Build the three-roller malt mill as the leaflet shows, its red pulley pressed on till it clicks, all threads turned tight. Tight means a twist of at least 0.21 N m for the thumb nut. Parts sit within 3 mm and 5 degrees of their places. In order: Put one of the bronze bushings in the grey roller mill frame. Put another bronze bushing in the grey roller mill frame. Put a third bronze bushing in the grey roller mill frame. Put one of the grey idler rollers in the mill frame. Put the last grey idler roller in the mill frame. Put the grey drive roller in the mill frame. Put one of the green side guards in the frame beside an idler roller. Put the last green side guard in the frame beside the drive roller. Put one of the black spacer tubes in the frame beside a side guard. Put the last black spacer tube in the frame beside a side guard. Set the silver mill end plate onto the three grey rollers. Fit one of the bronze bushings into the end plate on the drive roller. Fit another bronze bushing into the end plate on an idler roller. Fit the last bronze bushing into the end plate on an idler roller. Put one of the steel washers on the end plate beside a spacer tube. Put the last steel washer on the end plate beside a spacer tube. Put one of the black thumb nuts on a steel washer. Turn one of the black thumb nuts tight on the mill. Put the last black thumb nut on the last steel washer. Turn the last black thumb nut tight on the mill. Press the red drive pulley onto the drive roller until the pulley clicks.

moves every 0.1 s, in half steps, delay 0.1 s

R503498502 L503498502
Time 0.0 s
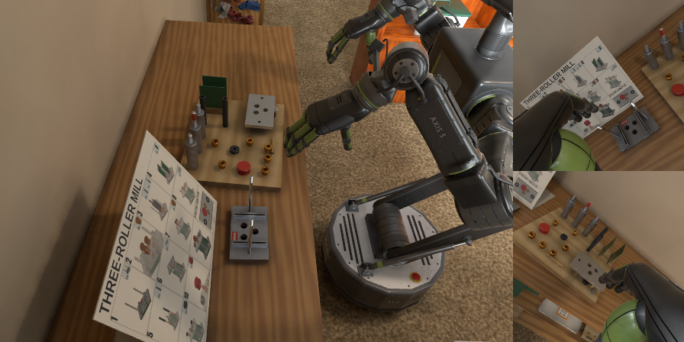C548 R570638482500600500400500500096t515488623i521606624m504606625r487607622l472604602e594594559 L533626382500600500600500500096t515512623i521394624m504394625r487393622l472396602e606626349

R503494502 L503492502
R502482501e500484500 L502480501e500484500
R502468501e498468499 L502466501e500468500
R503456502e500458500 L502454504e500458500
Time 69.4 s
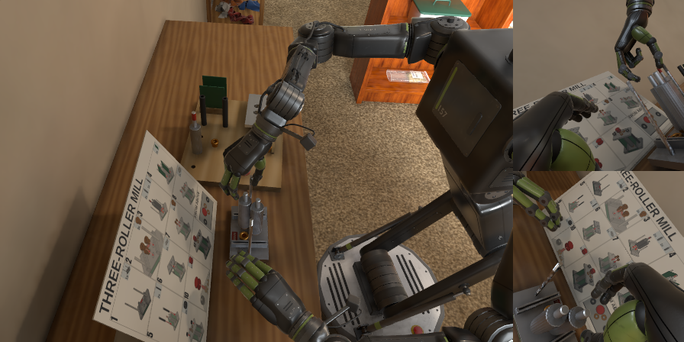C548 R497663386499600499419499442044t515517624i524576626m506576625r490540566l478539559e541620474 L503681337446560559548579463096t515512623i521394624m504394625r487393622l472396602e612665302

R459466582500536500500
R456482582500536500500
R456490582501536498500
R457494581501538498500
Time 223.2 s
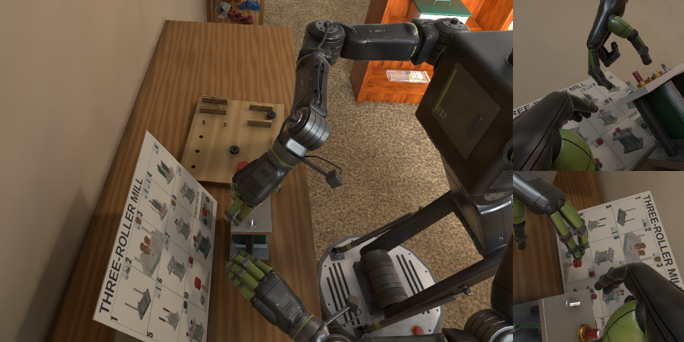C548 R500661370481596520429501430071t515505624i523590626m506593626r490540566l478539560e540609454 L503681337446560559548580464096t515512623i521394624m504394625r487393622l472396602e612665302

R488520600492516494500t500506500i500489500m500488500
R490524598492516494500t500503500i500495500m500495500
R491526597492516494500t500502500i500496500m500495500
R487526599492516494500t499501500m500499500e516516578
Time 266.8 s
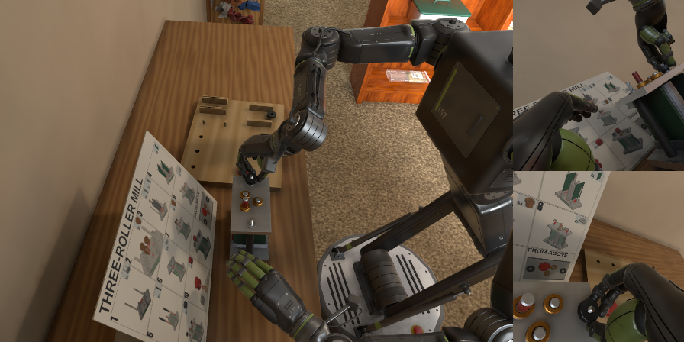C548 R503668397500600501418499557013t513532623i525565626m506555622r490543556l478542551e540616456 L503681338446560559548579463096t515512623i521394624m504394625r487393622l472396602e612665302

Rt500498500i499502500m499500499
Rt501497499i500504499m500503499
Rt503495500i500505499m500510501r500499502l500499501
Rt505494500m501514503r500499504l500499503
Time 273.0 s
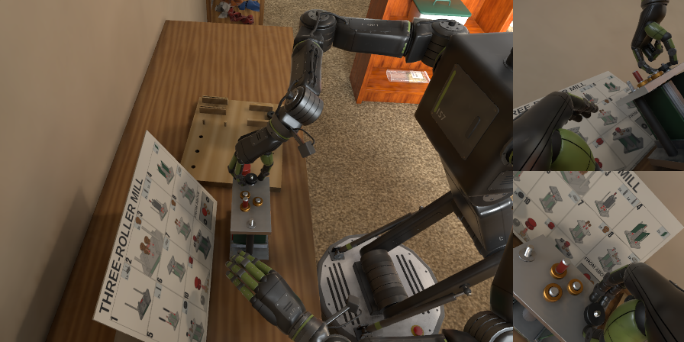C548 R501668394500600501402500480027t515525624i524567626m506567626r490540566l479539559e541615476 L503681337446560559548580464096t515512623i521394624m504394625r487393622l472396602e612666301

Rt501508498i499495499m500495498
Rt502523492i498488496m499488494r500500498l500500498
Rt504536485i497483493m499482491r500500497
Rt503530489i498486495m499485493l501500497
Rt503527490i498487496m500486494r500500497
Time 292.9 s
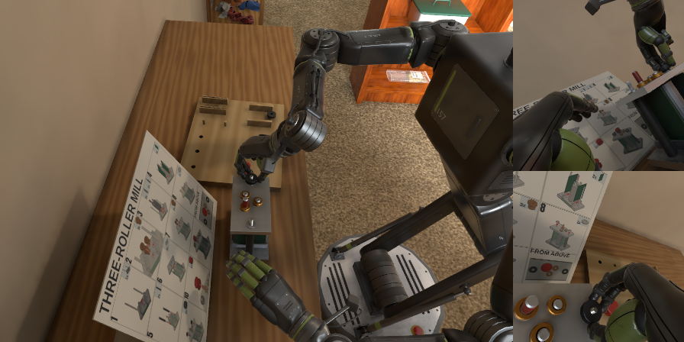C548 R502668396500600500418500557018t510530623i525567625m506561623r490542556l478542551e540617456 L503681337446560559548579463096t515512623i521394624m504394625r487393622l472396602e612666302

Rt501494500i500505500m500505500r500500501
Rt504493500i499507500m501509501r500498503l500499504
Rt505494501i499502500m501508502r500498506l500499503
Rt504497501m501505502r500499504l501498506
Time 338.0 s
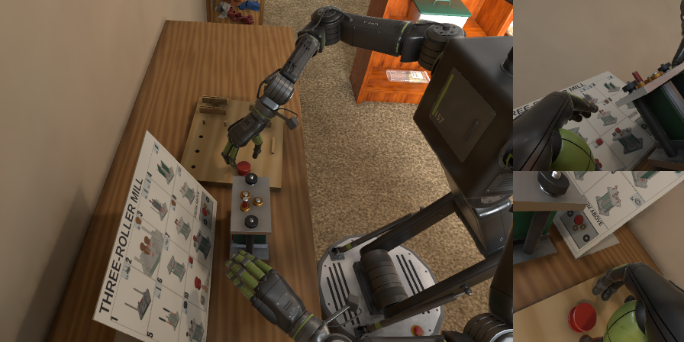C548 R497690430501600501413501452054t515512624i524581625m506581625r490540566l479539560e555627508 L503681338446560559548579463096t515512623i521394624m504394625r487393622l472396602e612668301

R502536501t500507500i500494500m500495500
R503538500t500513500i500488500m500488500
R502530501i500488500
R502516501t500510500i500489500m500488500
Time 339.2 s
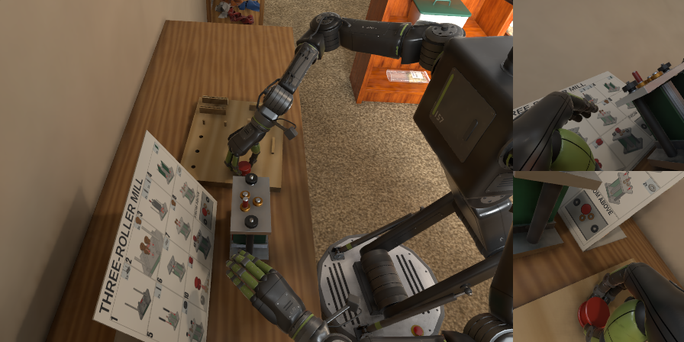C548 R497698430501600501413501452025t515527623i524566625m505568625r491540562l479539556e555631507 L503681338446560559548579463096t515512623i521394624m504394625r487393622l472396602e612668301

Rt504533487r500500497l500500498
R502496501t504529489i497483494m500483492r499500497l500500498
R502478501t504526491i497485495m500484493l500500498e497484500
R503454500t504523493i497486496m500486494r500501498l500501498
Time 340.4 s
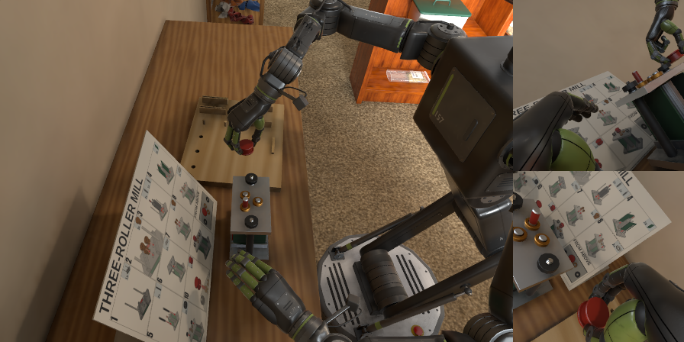C548 R497663417501600501412501452025t515526624i525566625m506567626r490542556l478541551e549616501 L503681338446560559548579463096t515512623i521394624m504394625r487393622l472396602e612668301

R506456411e468476420
R505464408499500502500e472476415
R504470407e478482414
R504474404e483486411
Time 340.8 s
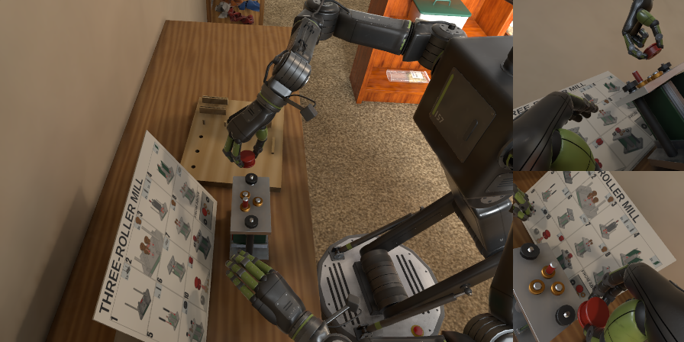C548 R498655396499600501412500452024t514527624i525566625m505567626r490543556l478541551e543610484 L503681337446560559548579463096t515512623i521394624m504394625r487393622l472396602e612667301

R505486405499500502500t504525492e489490410
R505496415
R503514447
R503528480499500502500t503524492i497486496m501487494
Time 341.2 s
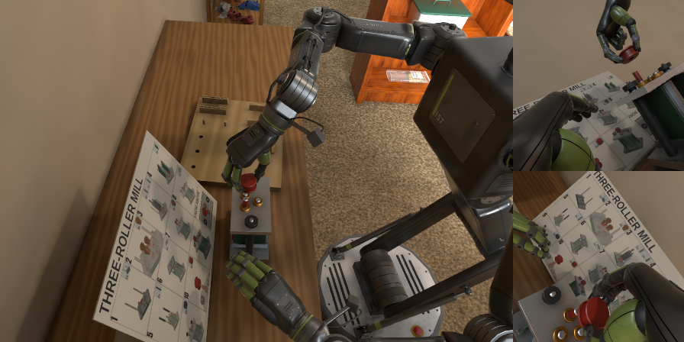C548 R499653376499600501413499452024t515527624i525566625m505566625r490543556l478541551e540608465 L503681337446560559548580464096t515512623i521394624m504394625r487393622l472396602e613668301

R501520498
hold
hold
hold
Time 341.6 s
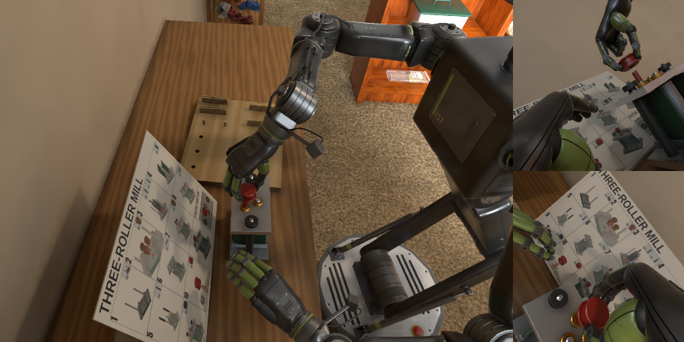C548 R498657375498600500412499452025t515527624i525566625m506567626r490543556l478541551e540610462 L503681338446560559548579463096t515512623i521394624m504394625r487393622l472396602e613668301

R500506503501500506500t503523493
R499512504503500510500
R499512504502500507500
R500508503
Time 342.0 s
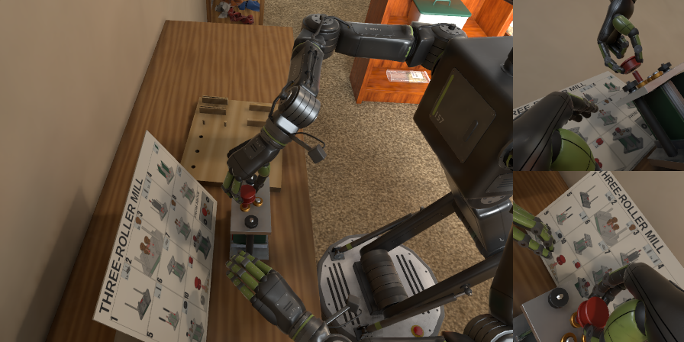C548 R498658375494600501413496452025t515527624i525566625m506567626r490543556l478541551e540611462 L503681337446560559548579463096t515512623i521394624m504394625r487393622l472396602e613668301

R502508504
R502508504
hold
R502500501
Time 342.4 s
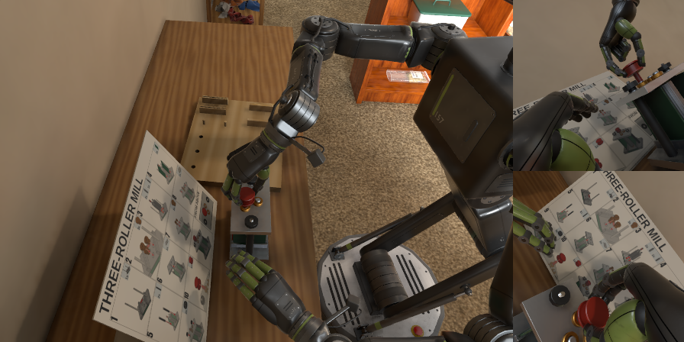C548 R498661375494600502413495451025t515527624i525566625m506567626r490543556l478541551e540612462 L503681337446560559548579463096t515512623i521394624m504394625r487393622l472396602e613668301

hold
R503498502
hold
R502504501
R502510501
R502514501
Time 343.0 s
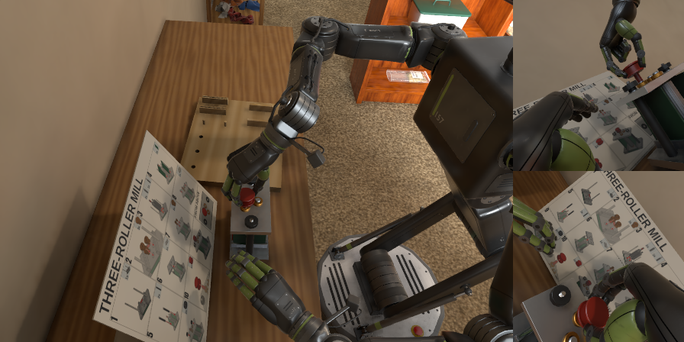C548 R498661375494600502413495452025t515527624i525566625m506567626r490543556l478541551e540613462 L503681337446560559548579463096t515512623i521394624m504394625r487393622l472396602e613668301

R500514503
R502512501
R503514502
R502518504
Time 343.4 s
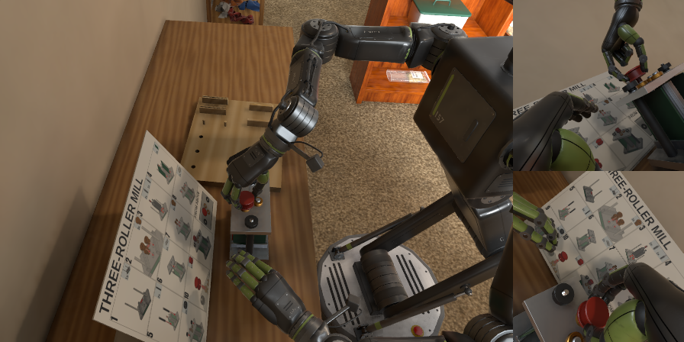C548 R498664375493600501413495452025t515527624i525566625m506567625r490543556l478541551e540614462 L503681337446560559548579463096t515512623i521394624m504394625r487393622l472396602e613668301

R502522504
R502526504t504524492m500485493
R502526504t503525492m500487495
Rt503526491i497485495m500486494
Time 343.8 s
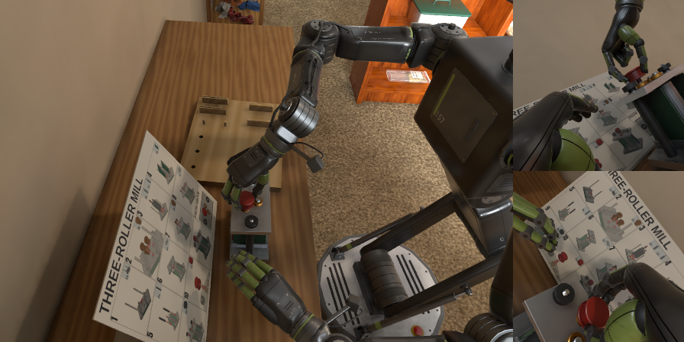C548 R498664375493600501413494452024t514527624i525566625m506567625r490543556l478541551e540615462 L503681337446560559548580463096t515512623i521394624m504394625r487393622l472396602e612668301

Rt504528490i497484495m499485494
R502518504
R502510504t504529490
R502504504
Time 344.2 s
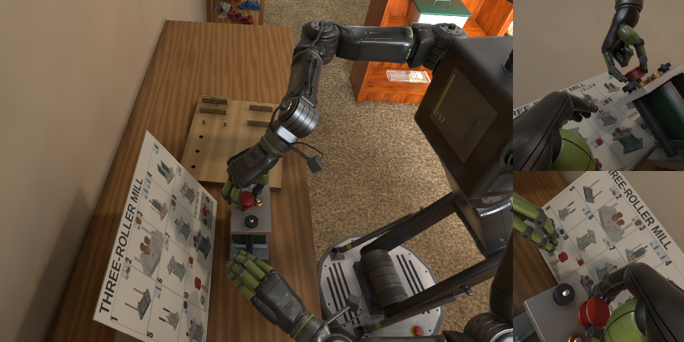C548 R498664375493600501413494452024t514527623i525566625m505567625r490543556l478541551e540615462 L503681337446560559548580463096t515512623i521394624m504394625r487393622l472396602e612668301

R504498505
R504494505t504527490
R503490502t504526491i497485495m501486494
R503486502t504524492i497486496
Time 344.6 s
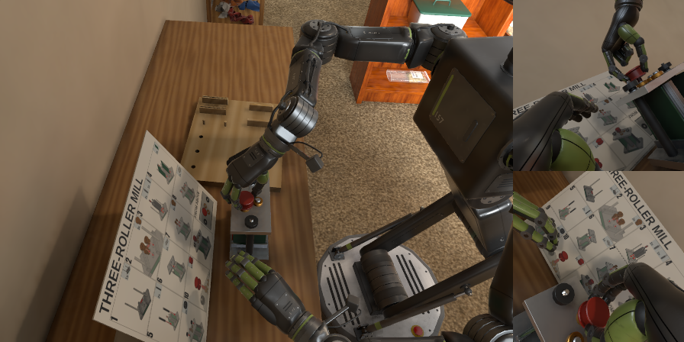C548 R498664375494600502413495451024t514527623i525566625m505567625r490543556l478541551e540615462 L502681337446560559548579463096t515512623i521394624m504394625r487393622l472396602e612668301

R503482502m500487495e499486494
Rt504523493
Rt503522493i497486496
Rt503521494i497487496m500488495
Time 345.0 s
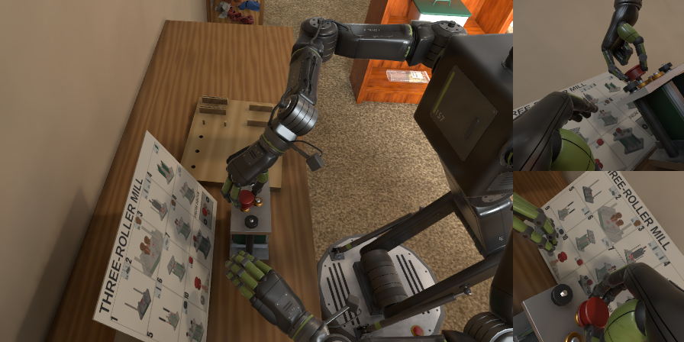C548 R497663375494600502413495452024t514527624i525566626m505567626r490543556l478541551e540613462 L502681337446560559548579464096t515512623i521394624m504394625r487393622l472396602e613666301

Rt502520494m501489495
hold
R503494502t502520494
R503498502
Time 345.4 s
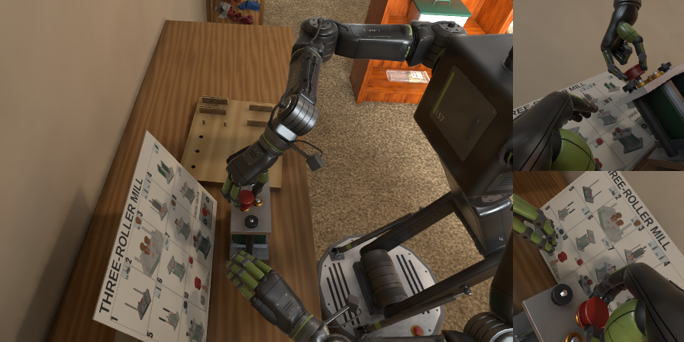C548 R498663375494600502413495452025t514527624i524566626m506567626r490543556l478541551e540613462 L502681337446560559548579463096t515512623i521394624m504394625r487393622l472396602e613667301

R503504502t502522493
R503506502t502517495i499490497m500491496
Rt501506499i500496499m500497499
Rt500499500i500501500m500501500
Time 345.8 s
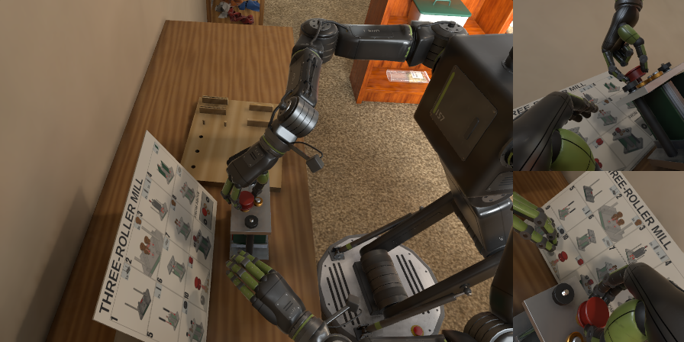C548 R498664375493600501413495452025t514527624i525566626m506567625r490543556l478541551e540614462 L503681337446560559548579463096t515512623i521394624m504394625r487393622l472396602e613667301

Rt500497500i499503500m500503500
Rt500495500i499505500m500506500
Rt501486500i500515499m500513500r500498504l500500503
Rt501485500i500512500r500499503l500499503
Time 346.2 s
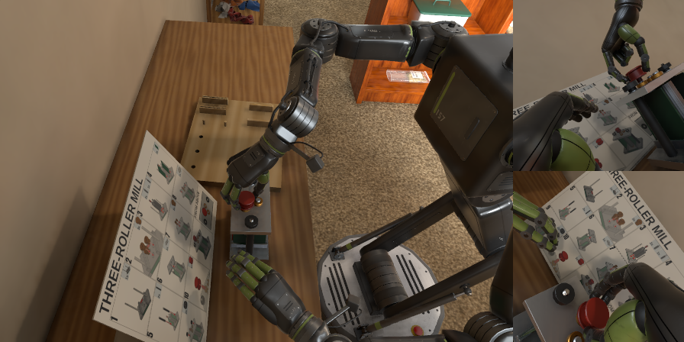C548 R498664375494600502413495451034t514522624i524571626m506571626r490543556l478541551e540614462 L503681337446560559548579463096t515512623i521394624m504394625r487393622l472396602e612667301

Rt501491501i500507500r500498507l501498506
Rt500499500m501502500r500499504l500499503
Rr500500504l500500503
Rr500500502l500500502
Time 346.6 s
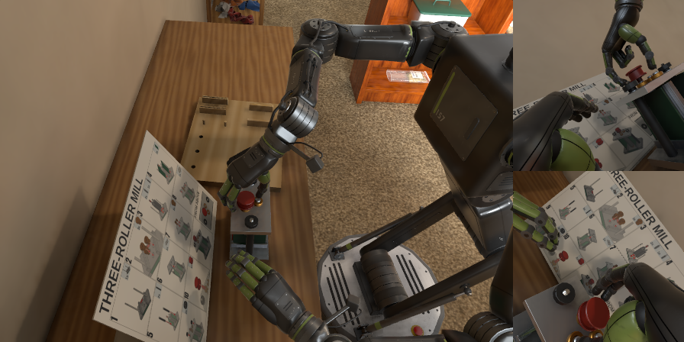C548 R498664375494600502413495451053t515512624i524581626m507581626r490541563l478540557e540614462 L503681337446560559548579463096t515512623i521394624m504394625r487393622l472396602e612667301

Rt500501500r500500502
Rr500500502
Rr500500502l501500501
Rr500499501
R503494502t500494500i500506500m500506500r500499501l500500501 L504496501
R503474502t500486500i500514500m500514500 L515492497
R503450502 L526488492
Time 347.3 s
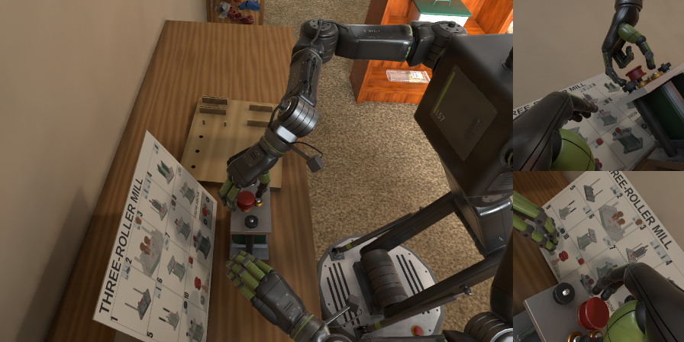C548 R498663375494600502413495452058t515510624i524584626m507584626r490540566l479539559e540614462 L503681337446560559548579463096t515512623i521394624m504394625r487393622l472396602e613667301

R513428503 L536486490
R529414502 L541486486
R556422503e505450506 L541484486
R576440503 L540484488
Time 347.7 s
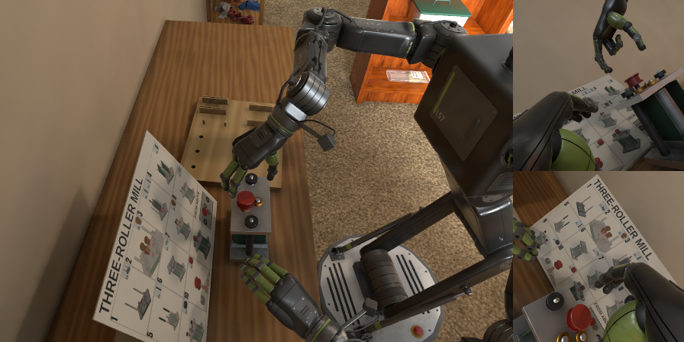C548 R502648375494600501413495452080t515499624i524594626m507594626r490540566l478539559e540607463 L511679334446560559549579464096t515512623i521394624m504394625r487393622l472396602e620666298

R569462503 L536486490
R550478501 L527488491
R527492501 L515494494
R509496502
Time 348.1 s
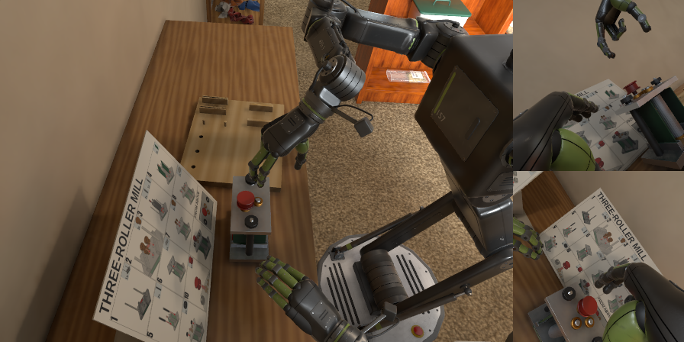C548 R515640375493600501413495452080t515499624i524594626m507594626r490540566l478539559e541600464 L518676331446560559549580464096t515512623i521394624m504394625r487393622l472396602e627664294

hold
L502496504
hold
hold
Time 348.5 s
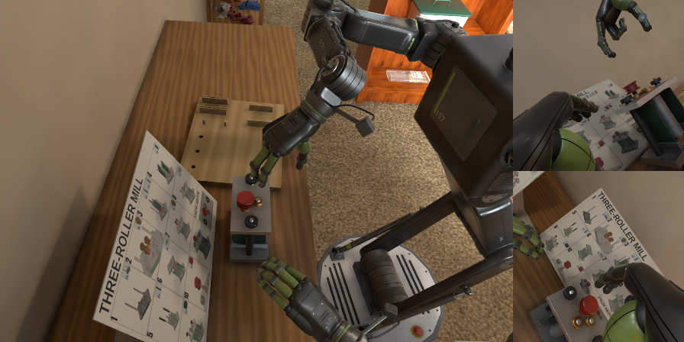C548 R515640375494600502413495452080t515499624i524594626m507595626r490540566l478539559e541600464 L518676331446560559548580464096t515512623i521394624m504394625r487393622l472396602e628664294

hold
hold
hold
hold
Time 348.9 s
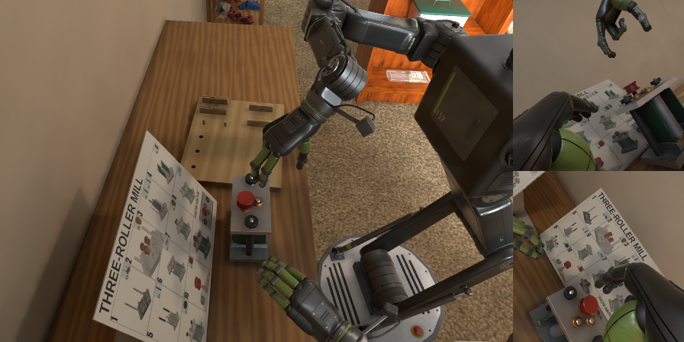C548 R515640375494600502413495452080t515499624i524594626m507595626r490540566l478539559e541600464 L518676331446560559548580464096t515512623i521394624m504394625r487393622l472396602e628664294

hold
hold
hold
hold
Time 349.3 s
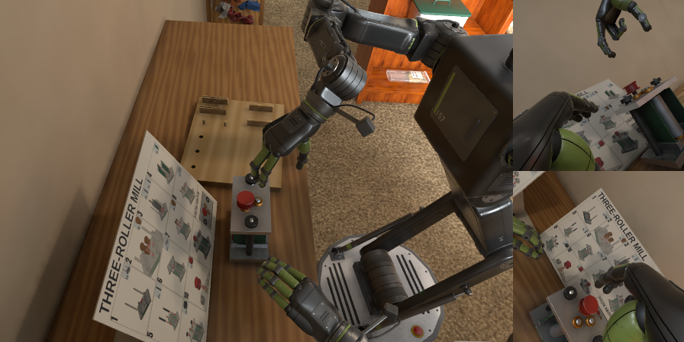C548 R515640375494600502413495452080t515499624i524594626m507595626r490540566l478539559e541600464 L518676331446560559548579464096t515512623i521394624m504394625r487393622l472396602e628664294

done
